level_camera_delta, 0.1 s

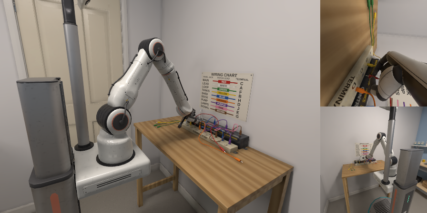R 284 400 1135, 76 55 34, -40 -1 92, 0, tips 26 52 155, 26 80 157, 9 63 91, -14 61 81, -31 59 73. Base. Camera 472, 0 24 97, 100 -1 0

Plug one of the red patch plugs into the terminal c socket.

R500508500500500500501t501503499i501497498m500500500r500500499l501500500 B500500500
